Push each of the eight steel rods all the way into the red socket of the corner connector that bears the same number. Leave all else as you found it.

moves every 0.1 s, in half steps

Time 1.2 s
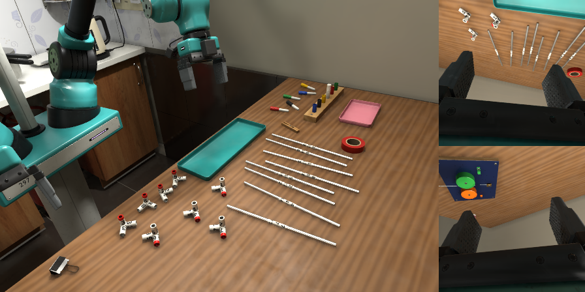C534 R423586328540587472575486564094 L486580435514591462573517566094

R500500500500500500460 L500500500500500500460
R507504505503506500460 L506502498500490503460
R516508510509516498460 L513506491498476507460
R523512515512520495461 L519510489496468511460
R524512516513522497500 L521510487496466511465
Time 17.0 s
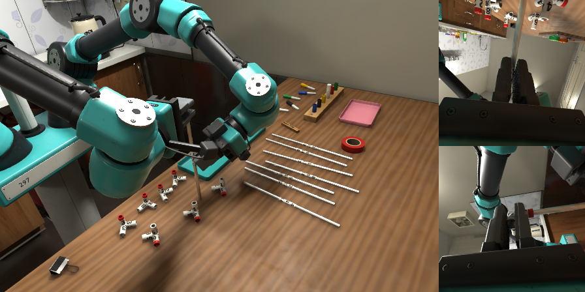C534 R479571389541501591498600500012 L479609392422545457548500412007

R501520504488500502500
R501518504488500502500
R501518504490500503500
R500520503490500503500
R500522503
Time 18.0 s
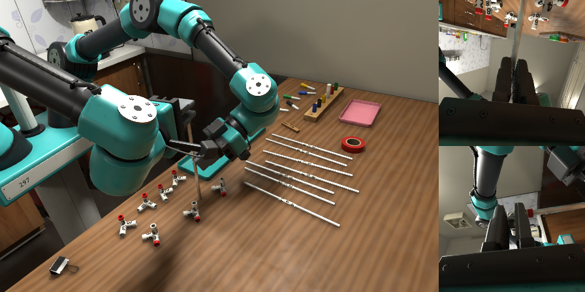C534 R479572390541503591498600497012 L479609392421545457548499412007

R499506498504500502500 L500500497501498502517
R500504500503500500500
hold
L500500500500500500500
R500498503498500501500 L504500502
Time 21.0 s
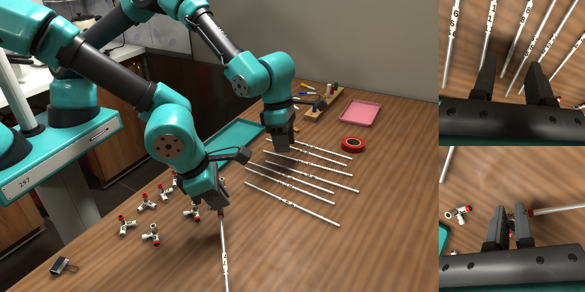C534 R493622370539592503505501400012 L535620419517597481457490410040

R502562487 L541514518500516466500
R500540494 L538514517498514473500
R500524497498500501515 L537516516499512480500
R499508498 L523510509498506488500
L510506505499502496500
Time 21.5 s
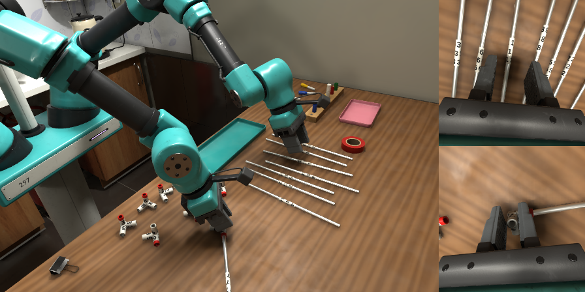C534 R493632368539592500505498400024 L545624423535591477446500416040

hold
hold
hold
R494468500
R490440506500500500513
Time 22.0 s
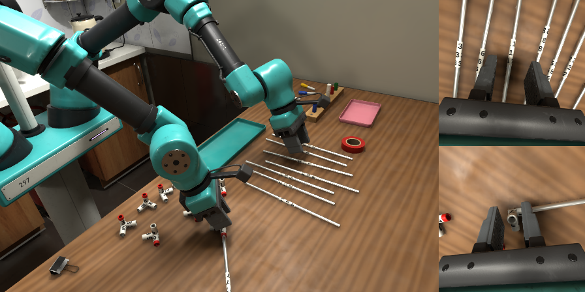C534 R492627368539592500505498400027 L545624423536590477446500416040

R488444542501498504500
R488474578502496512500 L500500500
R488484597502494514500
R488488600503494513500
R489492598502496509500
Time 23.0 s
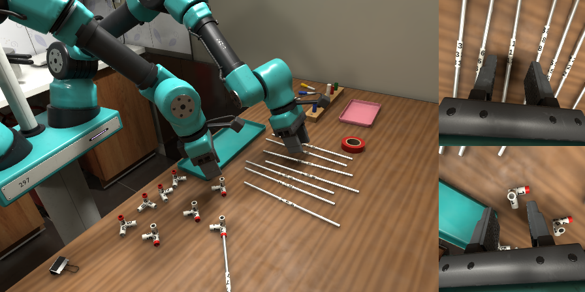C534 R488620400529596503510500400040 L545624423536590477446500416040

R503504500500500500487 L503504497500500500481
R514524501 L515520490
R525544502502500499500 L527538482
R523544502 L524536485
R513528500 L515524490
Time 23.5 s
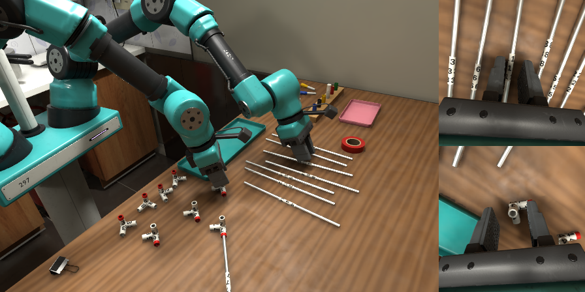C534 R492628401530595504510501400040 L549630420535591477446500416021

R510520499 L510520494
R507522499 L509520495
R503518500 L507516496
R503510500 L506510498
L502506499
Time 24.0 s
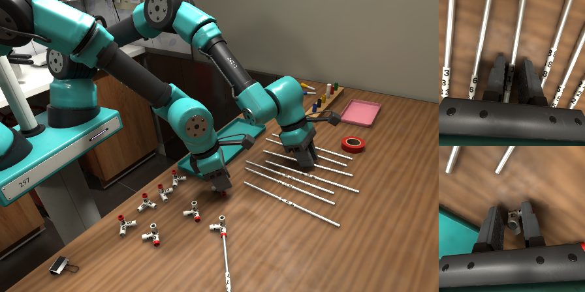C534 R493632401530595504510501400027 L551634419536590477446500416021

hold
hold
R500500500500500500473 L500504500500500500479
hold
hold
hold
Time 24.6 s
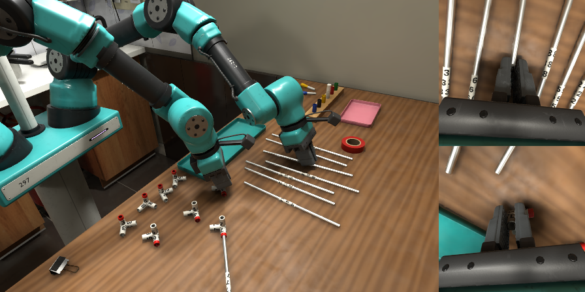C534 R493632401530595504510501400012 L551634419536590477446500416008

hold
hold
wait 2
R499466498503500500500 L483470496499494508500
R499434496508500501500 L465440490499488517500
R498426494518500503500 L449434483498484525500
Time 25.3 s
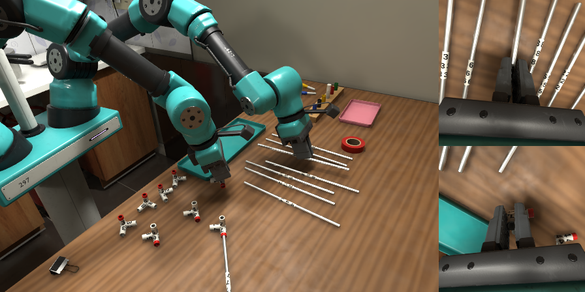C534 R493623400530595508510505401012 L546626417530593478451495413007

R496444495525498505500 L440456482499482533500
R497452497528498505500 L439464481499482533500
R498456494529498504500 L439466481497480534500
R499458493529498504500 L443468483497480534500
R496456493529500504500 L443464483497480534500
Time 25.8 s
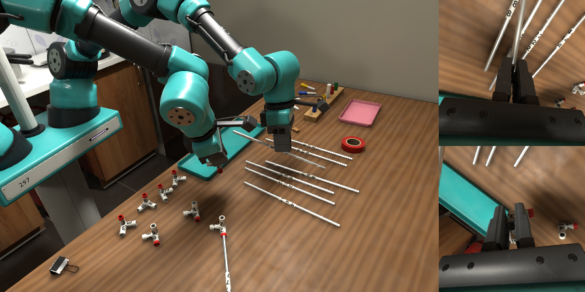C534 R493611398526591532510531405012 L531617413505598479471481406007

R496458493529500504500 L447468484497480534500
R496458493529498504500 L449466483497480534500
R498458494529498504500 L452470483497480534500
R496458493529498504500 L453468482497480534500
R498456491529498504500 L456470485497480534500
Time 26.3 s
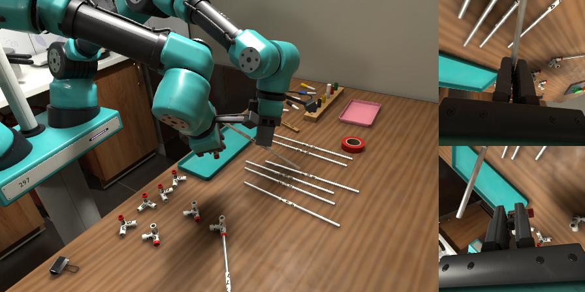C534 R492599397523580556509555417012 L517609408479595475496474403007

R498458491528500505500 L459472485497482534500
R498458491529500504500 L460472487496480535500
R496458493528498502500 L463474487497480534500
R495458491528498502500 L464474489497480534500
R498456491529500504500 L464476489497480534500
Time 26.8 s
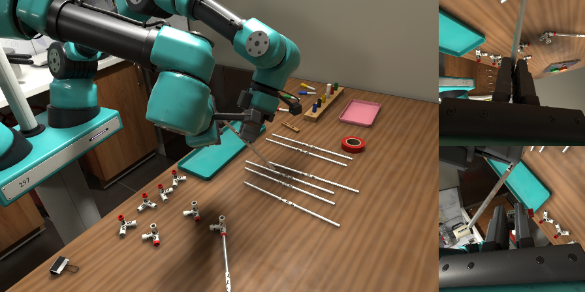C534 R491587394520563575507575435012 L507602405457584467522475406007

R497456490529500504500 L467478492496480535500
R497456490529498504500 L468480493497482534500
R497456490529498504500 L468480493497480534500
R497456490528500505500 L469482492497480534500
R498456491527500504500 L472484495497480534500
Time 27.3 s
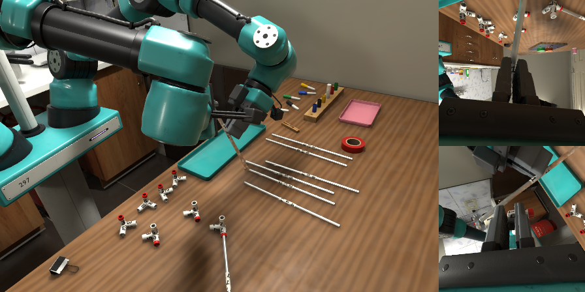C534 R490575392518542589504590457012 L498597403440567456546483413007

R498456491528498502500 L472488498497480534500
R497456490529498504500 L473488499496480532500
R497456490529500504500 L473492499496482532500
R499458493529500504500 L476506499496484529500
R499462498528500502500 L482522500498486525500
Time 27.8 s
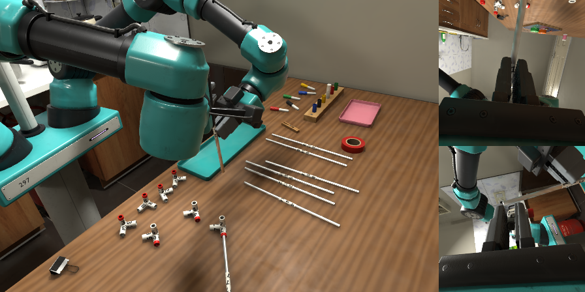C534 R490563389516517597501598482012 L491597402432547443563497423007

R502472514528500502500 L490536501499492514500
R506482532527500504500 L496544501
R508500546520498502500 L498550501
R507514549511498501500 L500546500500498500500
R506524532507500502500 L500528500
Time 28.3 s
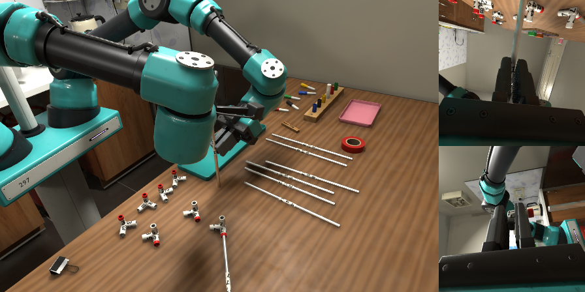C534 R491562399516500599499600500012 L490608402432543441566500425007

R503524513 L501508502500500500500
R500516503
hold
hold
hold
R502504499498500501500
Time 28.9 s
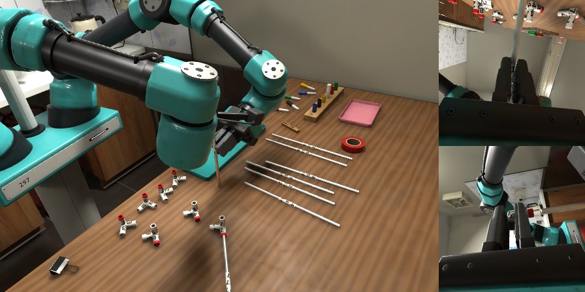C534 R491565400516499599499600501012 L490608402432543441566499424007

R503508497497500503500
R502510499
R499510498
R500508500
R502508499
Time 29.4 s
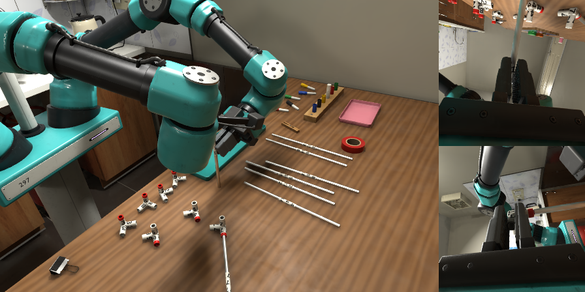C534 R491567400516501599498600500012 L490608402432543441566499424007

R500508500
R500508500
hold
hold
hold
R500512500497500500500
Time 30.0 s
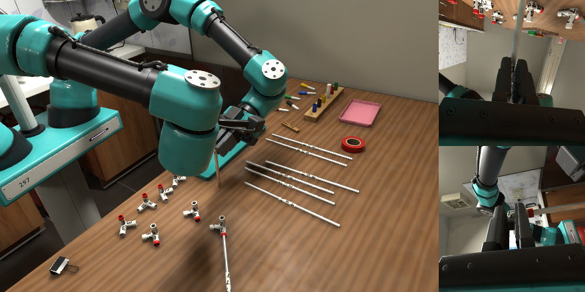C534 R491568400516501599498600499012 L490608402432543441566500425007

R498522501
R500524503494500500500
R501520504492500499500
R501518504490500501500
R500518503490500501500
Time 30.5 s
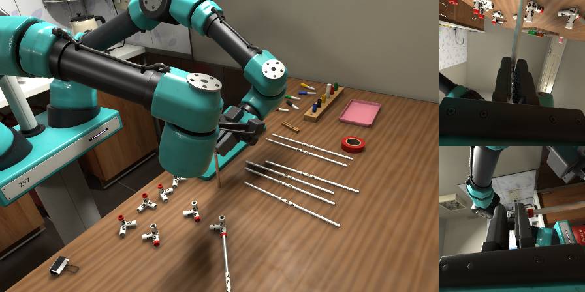C534 R491571400516504599499600496012 L490608403432543441565499424007

R500514503490500501500
R500516503
R500518503
R500520503496500501500
hold
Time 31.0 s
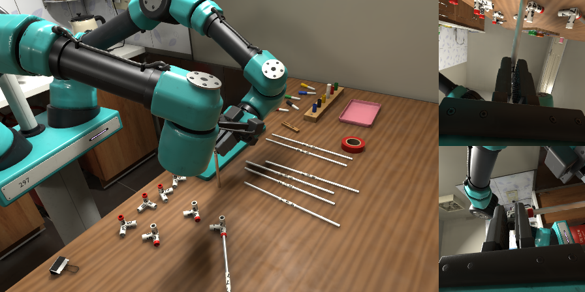C534 R491572401516505599499600495012 L490608403432543441565499424007

hold
R502510499504500502500
R500504497508498501500 L500506497502500499517
R500502497506498500500
R500502500
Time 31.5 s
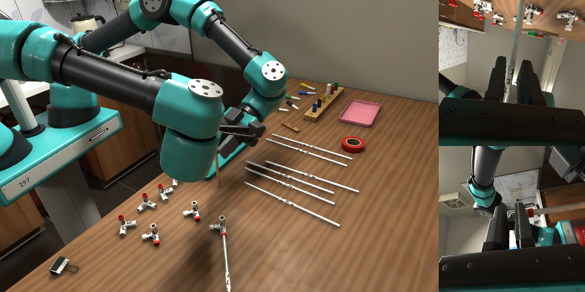C534 R491572400516501599499600499012 L490609402432543441565499424023

hold
L503498503
L521496519
L541496533502500499516
L540500529501508486500
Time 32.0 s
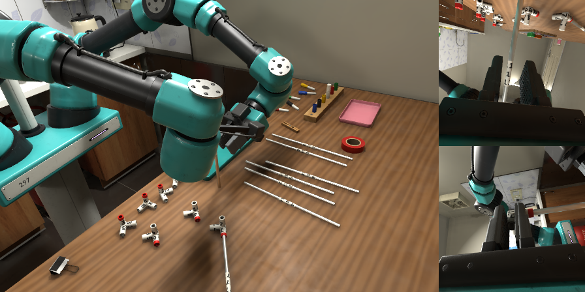C534 R491572400516501599499600499012 L496608407432545442565499424031

L530504517501518473500
L525506508500520469500
L526506509501520467500
L526504509501520467500
R498496504497500500500 L525504508501522467500
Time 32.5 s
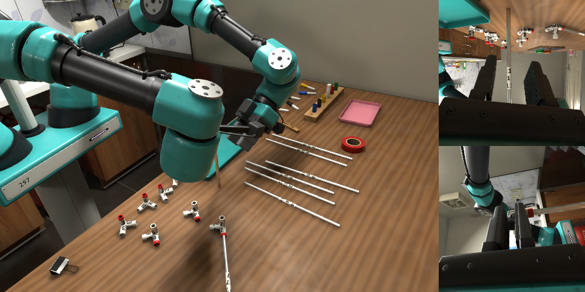C534 R491572400516501599498600499012 L503610410439564454546482413040

R497466524486500499500 L528506508501522467500
R494436542473500496500 L528506508501520467500
R495440546465500493500 L528506511501520467500
R496474535464500494500 L528504508501520467500
R498500528464498494500 L528504508501520467500
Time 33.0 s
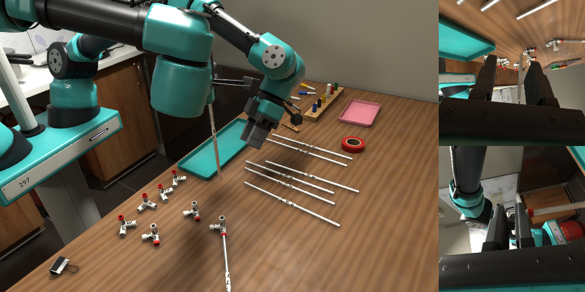C534 R490561410516527595503596472012 L511611412453581466521472406040

R499518524462498493500 L528504508501520467500
R501530523462500493500 L528506508501522467500
R500536518462500493500 L528504508501522467500
R500542516464500494500 L528504508501520467500
R500548513461500494500 L531502508500520466500
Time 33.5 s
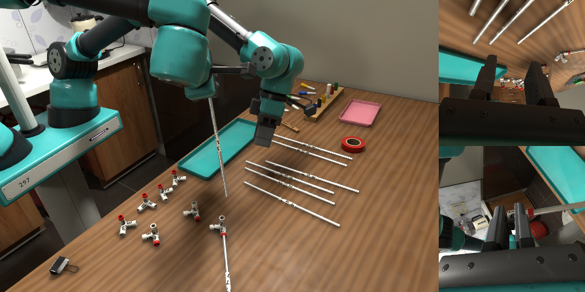C534 R490570414517554582509582444012 L518612414471592473496471404040

R501554507461500494500 L529502507500520466500
R501558504461498494500 L529504507501522467500
R503564500462498493500 L529502507501522467500
R503568497462500493500 L531502508500520466500
R502572490462500496500 L529502507501520467500
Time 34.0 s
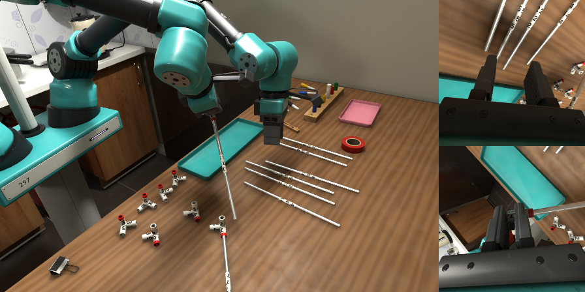C534 R491588415521580555515553417012 L527613416498597476466477409040

R504574486461500494500 L529502507500520469500
R506578479462500493500 L529502507500520469500
R506582474461500494500 L531500508500520466500
R507586468461500494500 L531502505500522466500
R509588464461502494500 L529500507501520467500
